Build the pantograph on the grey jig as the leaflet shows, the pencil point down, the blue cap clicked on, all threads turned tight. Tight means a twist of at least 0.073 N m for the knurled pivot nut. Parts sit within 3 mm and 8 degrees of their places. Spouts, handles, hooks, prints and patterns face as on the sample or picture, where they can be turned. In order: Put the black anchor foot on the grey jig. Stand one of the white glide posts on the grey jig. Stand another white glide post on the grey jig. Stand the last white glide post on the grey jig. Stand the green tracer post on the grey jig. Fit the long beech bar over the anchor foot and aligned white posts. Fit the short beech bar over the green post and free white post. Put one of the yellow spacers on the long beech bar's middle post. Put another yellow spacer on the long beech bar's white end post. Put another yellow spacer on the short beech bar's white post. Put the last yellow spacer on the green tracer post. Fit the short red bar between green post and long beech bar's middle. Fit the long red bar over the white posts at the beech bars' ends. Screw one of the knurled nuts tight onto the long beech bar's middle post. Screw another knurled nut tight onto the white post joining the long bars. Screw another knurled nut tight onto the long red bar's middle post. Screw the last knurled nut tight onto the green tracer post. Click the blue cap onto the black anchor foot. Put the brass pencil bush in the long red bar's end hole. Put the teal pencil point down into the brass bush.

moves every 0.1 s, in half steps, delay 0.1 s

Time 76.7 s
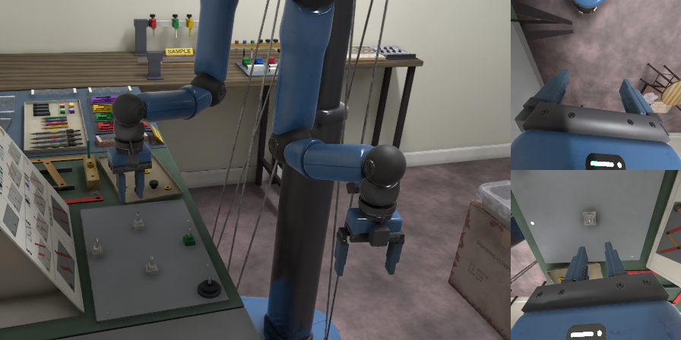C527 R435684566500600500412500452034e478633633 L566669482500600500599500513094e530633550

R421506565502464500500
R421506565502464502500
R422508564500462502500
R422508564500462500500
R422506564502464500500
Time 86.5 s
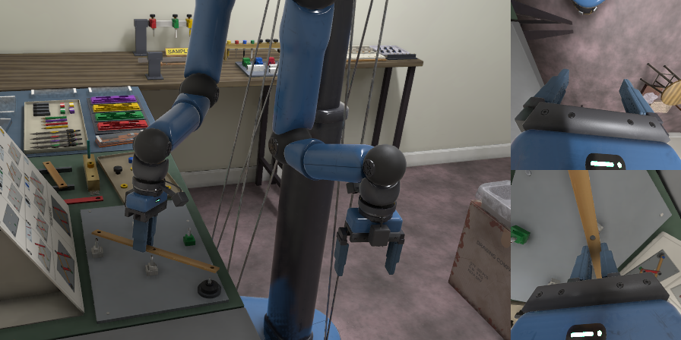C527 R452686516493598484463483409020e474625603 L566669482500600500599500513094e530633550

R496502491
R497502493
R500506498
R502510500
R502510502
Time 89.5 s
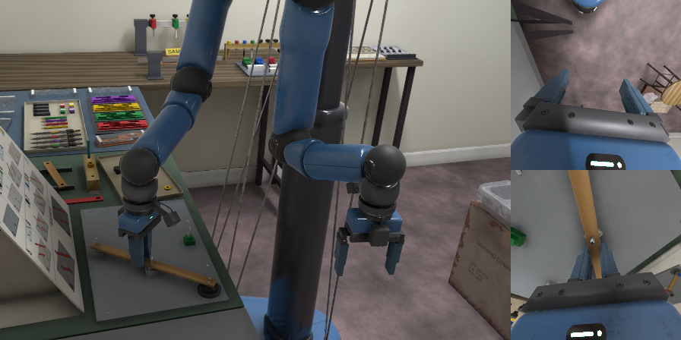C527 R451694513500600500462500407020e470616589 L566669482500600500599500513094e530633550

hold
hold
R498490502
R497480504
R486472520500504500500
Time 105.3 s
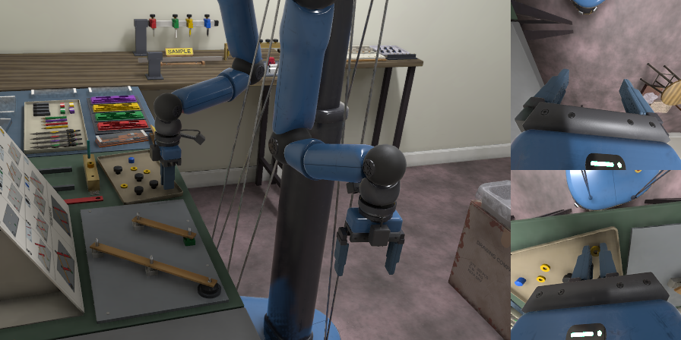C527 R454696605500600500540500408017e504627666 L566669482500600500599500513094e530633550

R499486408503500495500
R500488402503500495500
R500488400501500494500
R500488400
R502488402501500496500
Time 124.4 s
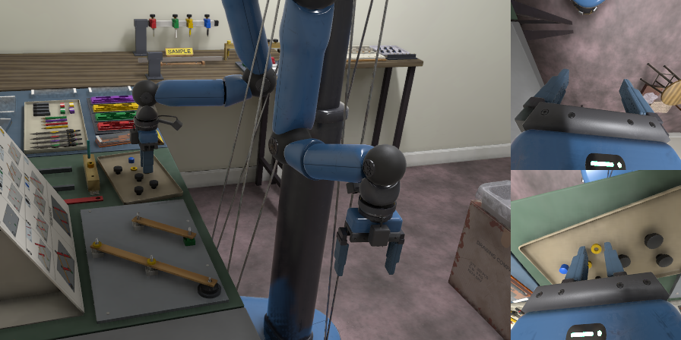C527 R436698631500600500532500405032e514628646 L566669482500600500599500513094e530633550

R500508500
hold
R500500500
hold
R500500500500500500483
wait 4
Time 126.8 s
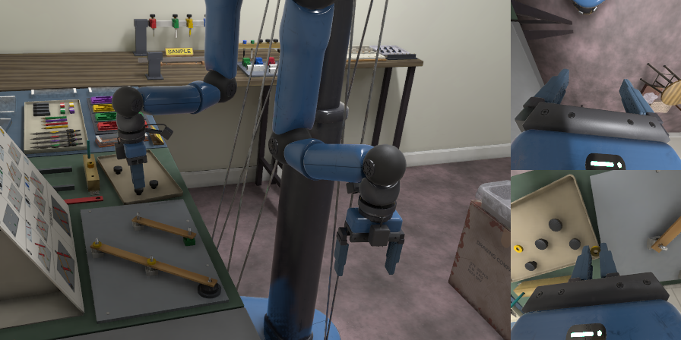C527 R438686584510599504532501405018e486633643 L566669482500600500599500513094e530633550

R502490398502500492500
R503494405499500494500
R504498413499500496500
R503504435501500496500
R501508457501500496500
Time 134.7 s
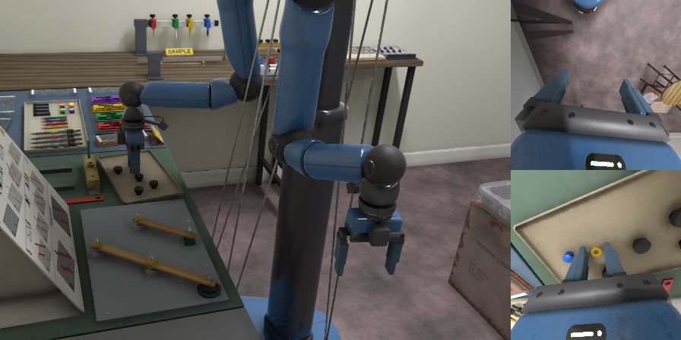C527 R426700634500600500532500405029e505631642 L566669482500600500599500513094e530633550

hold
R500498500
R500490500
R500478500500500500494
R500464500
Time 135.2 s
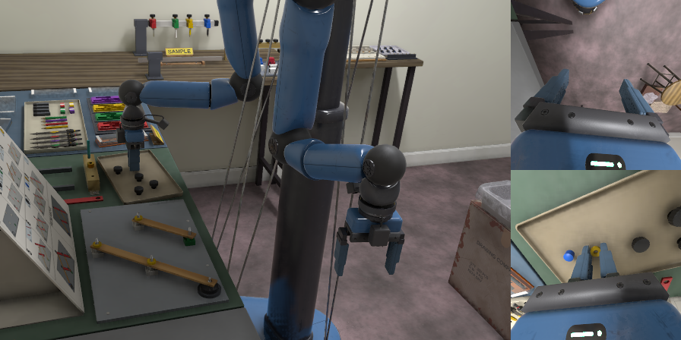C527 R426698634500600500532500405018e505631642 L566669482500600500599500513094e530633550

R500452500
R500460502
R500474502
R500486500
hold
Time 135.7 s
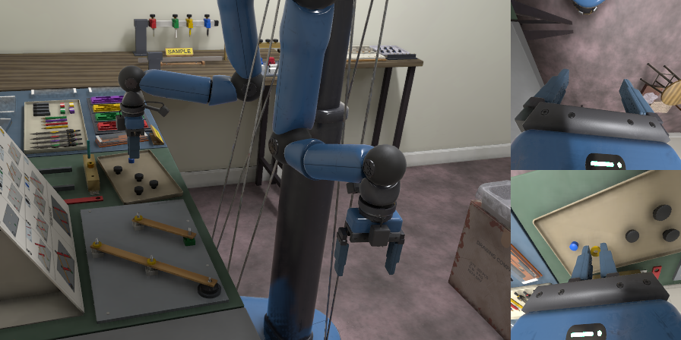C527 R426688634500600500532500405018e505630642 L566669482500600500599500513094e530633550

hold
hold
B501500504
B504501517
B508503534
B511504549
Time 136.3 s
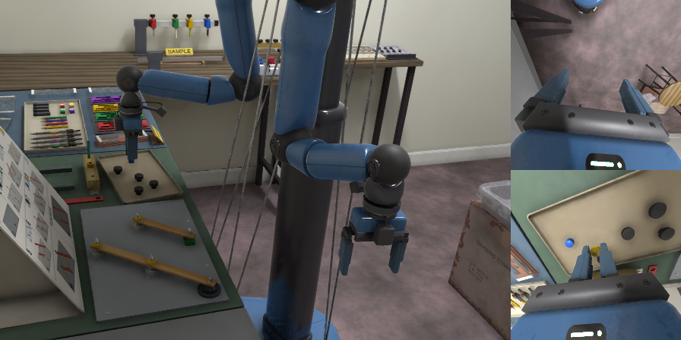C527 R424688630500600499536500407018e504630641 L570669483500600500599500517094e531633550

B513505559
B513506563
B512505559
B510504550
B508503538
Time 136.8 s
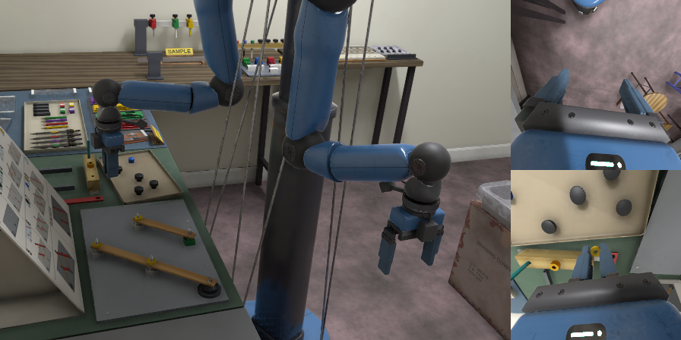C527 R416688600500600500555500417018e492630630 L590669489500600500592500538094e538633546

B504502521
hold
hold
hold
hold
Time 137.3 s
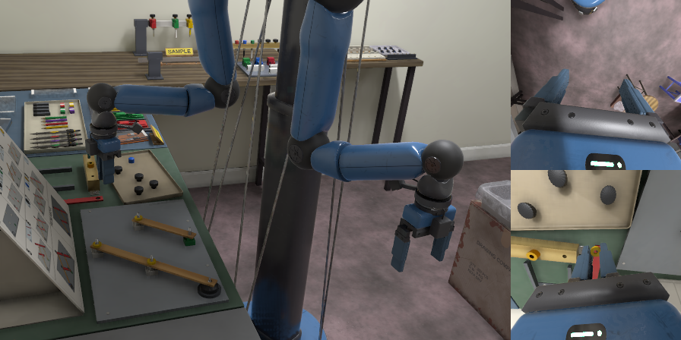C527 R415688594500600500560500420018e488630626 L595669492500600500590500543094e540633545

hold
hold
hold
hold
hold
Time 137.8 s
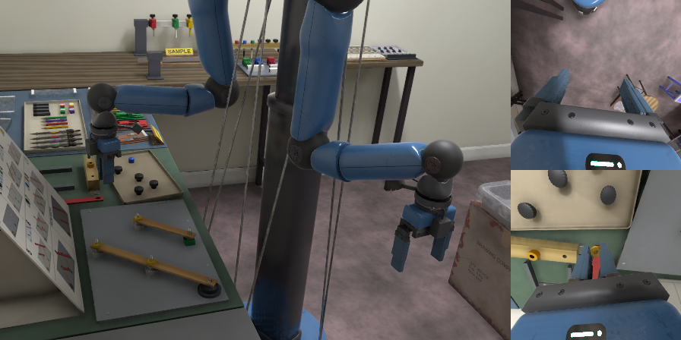C527 R415688593500600500560500420018e488630626 L595669492500600500590500543094e540633545

hold
hold
R502498501
hold
hold
R500500500
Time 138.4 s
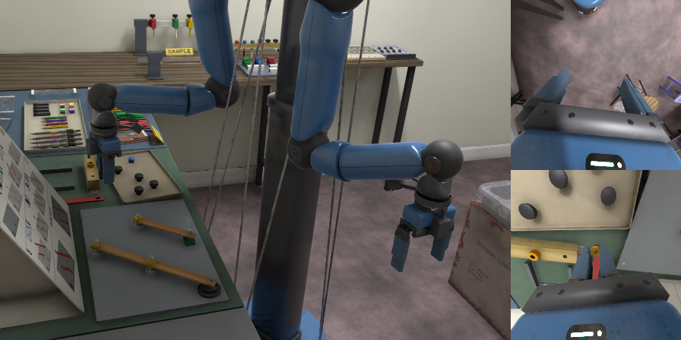C527 R415688594500600500560500420018e488630626 L595669492500600500590500543094e540633545

hold
R501500498
R507500492
R515498486501500498500
R532496472502500497500
R548496456502500497500
R559496444502500497500
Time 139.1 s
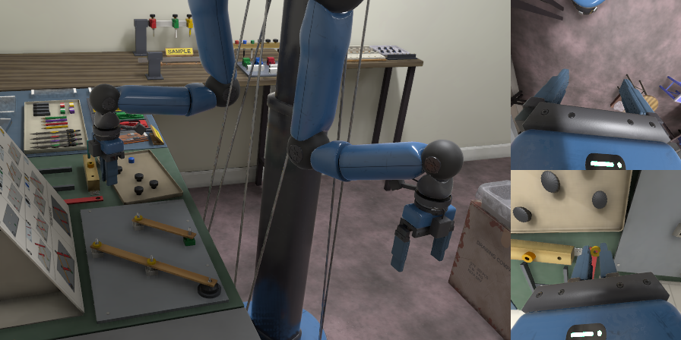C527 R419688590501600501560500420018e488630628 L595669492500600500590500543094e540633545

R567494435503500495500
R572494430501500494500
R573494431501500494500
R572494430502500492500
R572494430504500493500
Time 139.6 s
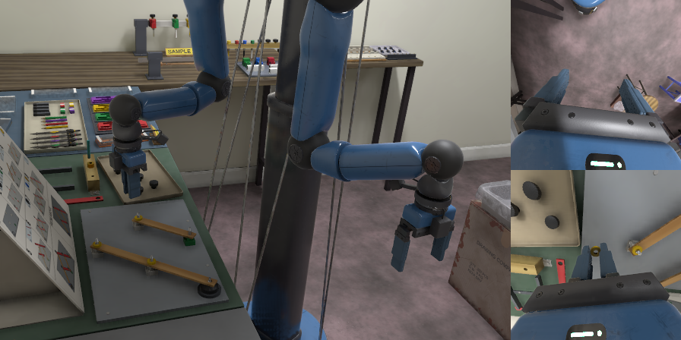C527 R438686572504600504560501420018e481630635 L595669492500600500590500543094e540633545

R572494430504500493500
R574494430504500493500
R573494429504500493500
R572492430502500492500
R567494435501500494500
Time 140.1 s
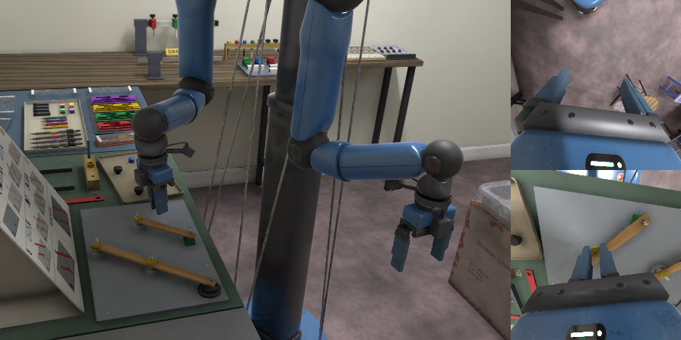C527 R458685553510599508560501420018e470633626 L595669492500600500590500543094e540633545

R560498442503500495500
R545502457
R527508472500502496500
R513508485
R505504496
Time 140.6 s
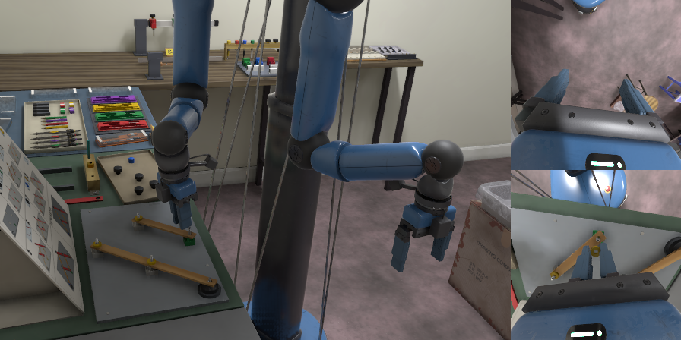C527 R472685540514599510560500420018e467633613 L595669492500600500590500543094e540633545

R500502500
hold
hold
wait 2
R502500501
R504502505
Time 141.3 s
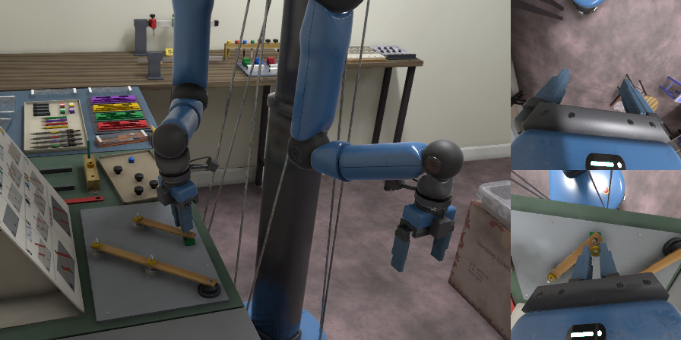C527 R473686539514598510559500420018e467633613 L595669492500600500590500543094e540633545

R508502507
R509500508
R509500508
R509502508
R509504505
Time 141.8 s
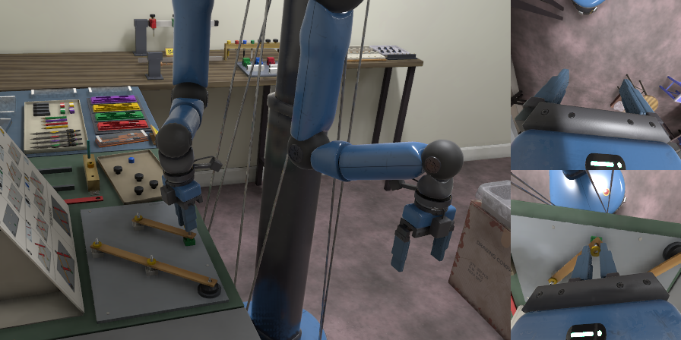C527 R475687541514598510559500420018e467633614 L595669492500600500590500543094e540633545

R503506502
R500508500
R498510499
R498510499
R500506500
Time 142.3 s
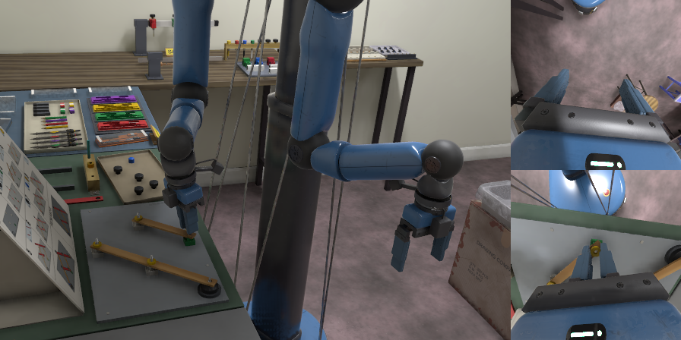C527 R475689541514598510559500420018e468633615 L595669492500600500590500543094e540633545

R502504501
R502504504499500502500
R502502504497500505500
R500502500493500508500
R500506500491500511500
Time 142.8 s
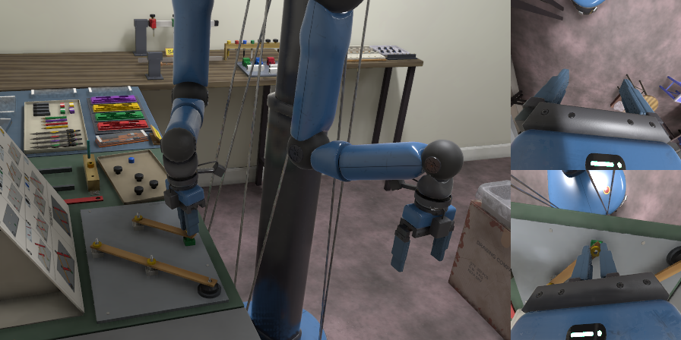C527 R476690541512599508559500420018e468633616 L595669492500600500590500543094e540633545

R500510500489500515500
R501510498488500516500
R500506500491500511500
hold
hold
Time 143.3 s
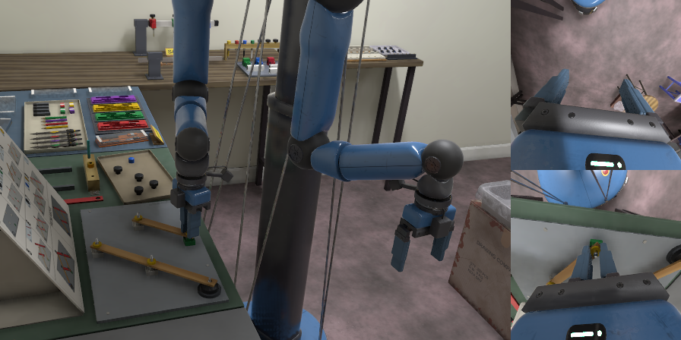C527 R476692541500600500559500420018e467633621 L595669492500600500590500543094e540633545

R500500500500498500515
hold
R500500500500500500500
hold
hold
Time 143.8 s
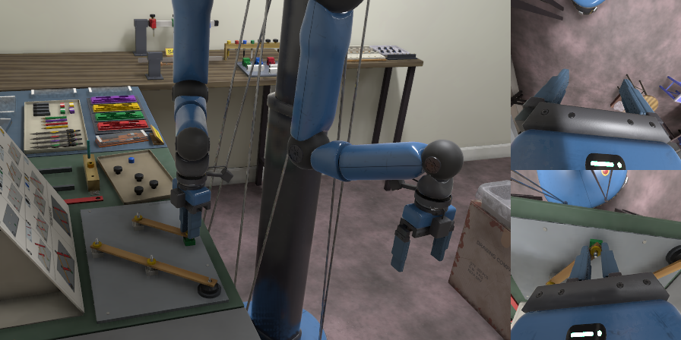C527 R476692541500600500560500420030e467633621 L595669492500600500590500543094e540633545

R500500500
R500496500
R500486500
R493476505500498500500
R473468519500492500500
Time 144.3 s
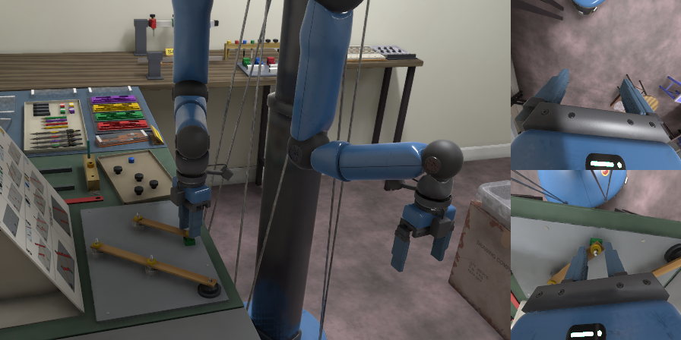C527 R475690541500600500560500420033e467633621 L595669492500600500590500543094e540633545

R451468534500486500500
R429482547500480500500
R415498557502476501500
R409504559502476501500
R408504556499476502500
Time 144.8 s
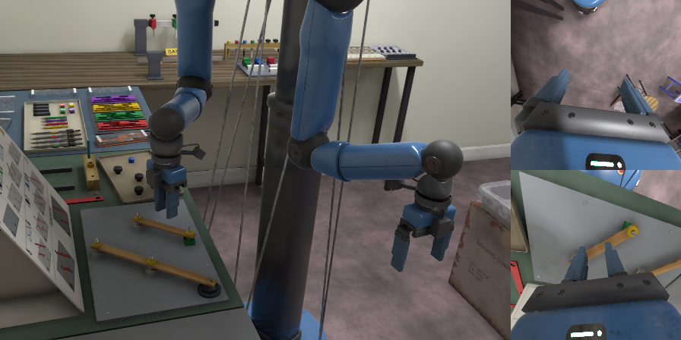C527 R458685553501600500573500432033e469632631 L595669492500600500590500543094e540633545

R407504555499474502500
R408504553501474503500
R406506552501474503500
R404506551502474501500
R402506550502476501500
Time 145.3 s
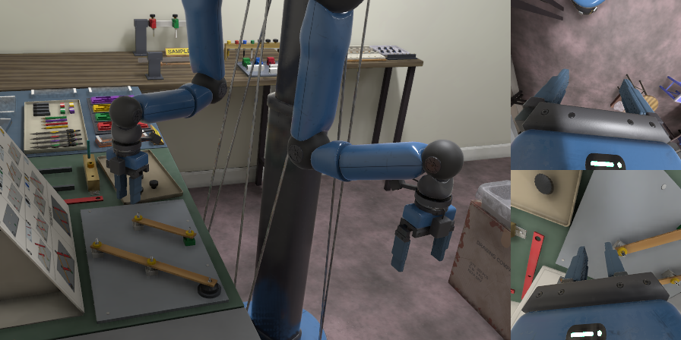C527 R432686568501600499587499451033e479631633 L595669492500600500590500543094e540633545

R402506548501476503500
R401504545501474503500
R399504544501474503500
R399504544502474501500
R400504542502474501500
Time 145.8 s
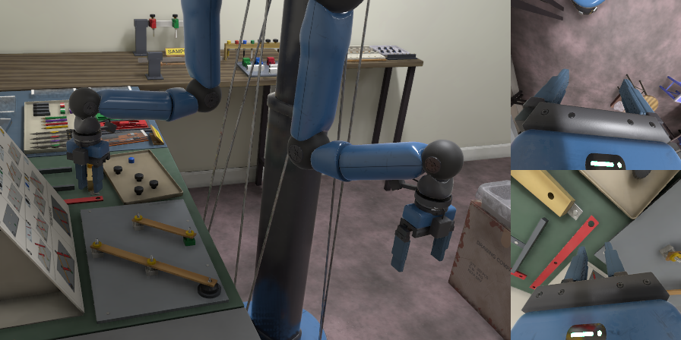C527 R405688581501600499597499474033e476633622 L595669492500600500590500543094e540633545

R397504540501474503500
R398504539501474503500
R396504538502474501500
R395504535502474501500
R398504534502476501500
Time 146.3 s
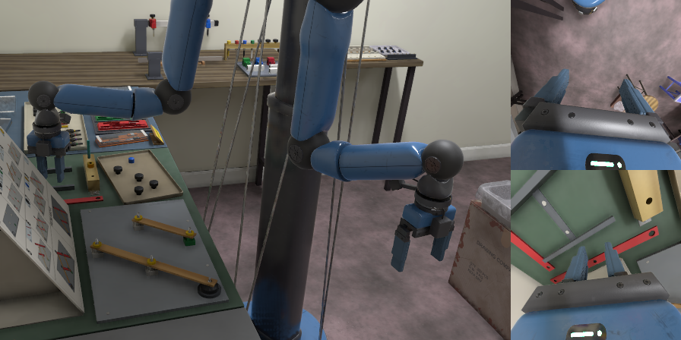C527 R377689592501600499600499499033e456633613 L595669492500600500590500543094e540633545

R396504533502476501500
R395504530501474503500
R398504530501476503500
R402502527499478502500
R414502522500480500500
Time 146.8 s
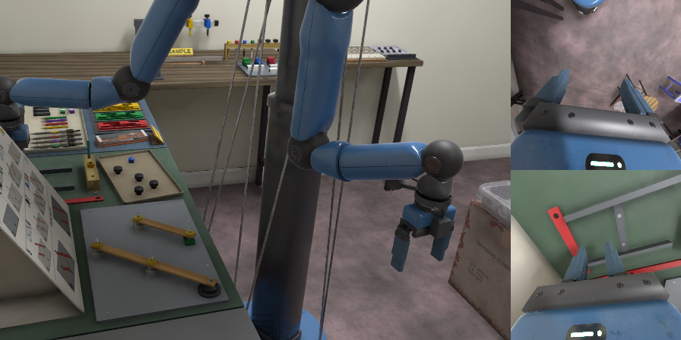C527 R349691601500600500597500522033e430625611 L595669492500600500590500543094e540633545

R436508516502484501500
R458510509501488503500
R480508503
R495504502
hold
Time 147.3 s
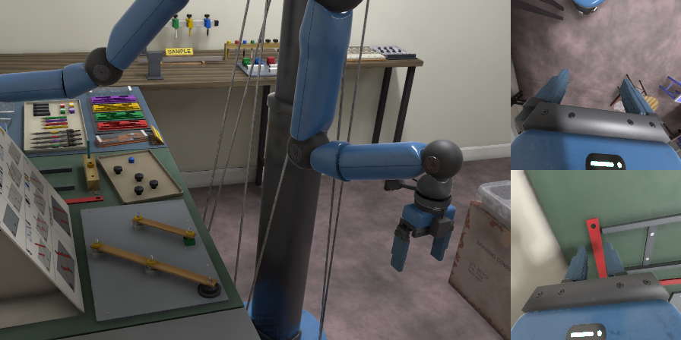C527 R336693604500600500594500533033e413615612 L595669492500600500590500543094e540633545

hold
hold
R500508500
R502518501
R502524501
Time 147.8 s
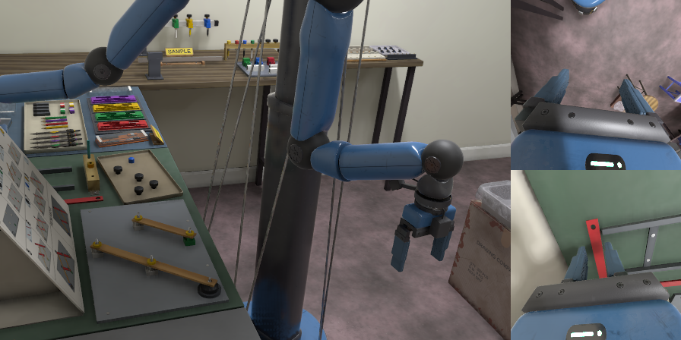C527 R336694605500600500594500533033e413615612 L595669492500600500590500543094e540633545

R502526501
R500524500
R500518500
R500510500
hold
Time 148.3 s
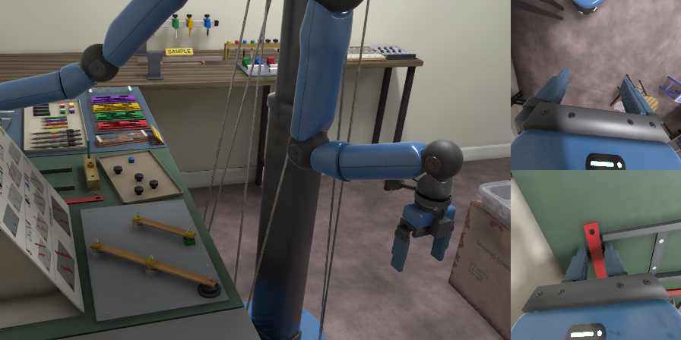C527 R336701605500600500594500533033e410613611 L595669492500600500590500543094e540633545

hold
R500500500500500500481
hold
hold
hold
hold
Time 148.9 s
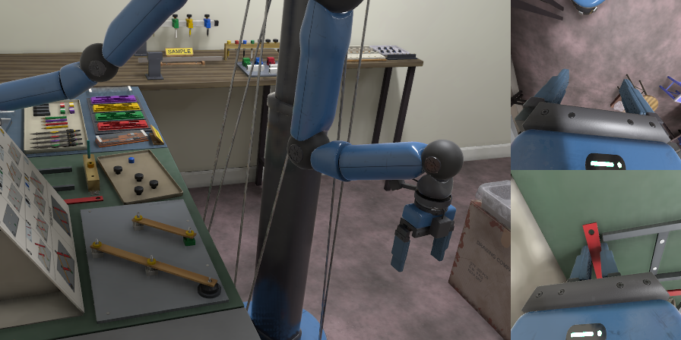C527 R336701605500600500594500533021e410613611 L595669492500600500590500543094e540633545

hold
R502498501
R500488500500500500490
R502474501
R515458506500502500500
R536450514501504498500
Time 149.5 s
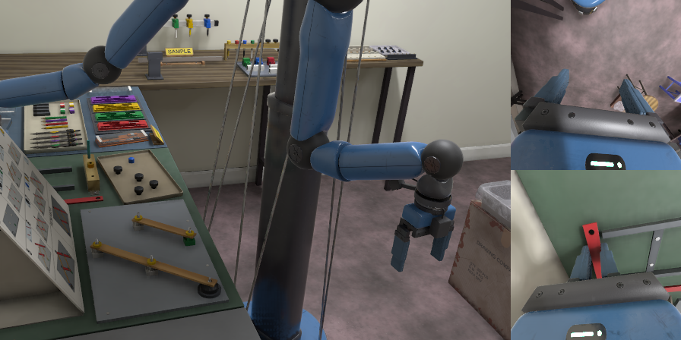C527 R336697605500600500594500533020e412614612 L595669492500600500590500543094e540633545

R566458521499508497500
R593476527499512497500
R605484525500514496500
R606486519500514496500
R607486510502514497500
